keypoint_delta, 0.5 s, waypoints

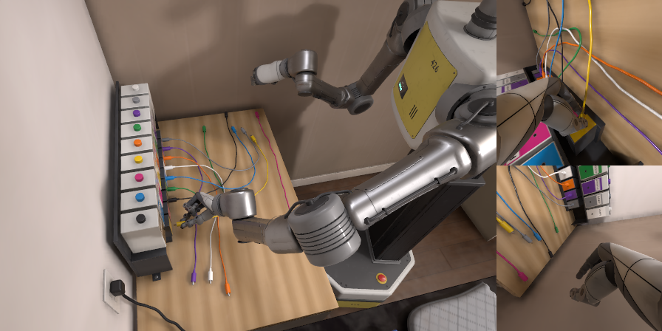R 83 784 1005, -14 74 66, -98 0 -21, 11, tips 15 31 134, 16 70 136, 7 47 80, -11 44 71. L -157 908 469, -77 51 -38, 22 -35 -91, 0, tips 17 -39 135, 17 -63 136, 7 -49 68, -12 -47 60. Base. Camera 966, 4 79 61, 100 -4 0

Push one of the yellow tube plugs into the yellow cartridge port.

R500500500t500500500i500500500m500500500r500500500 L493498499500503504502500496t501486495i503516494m500501500r500500500 B500500500
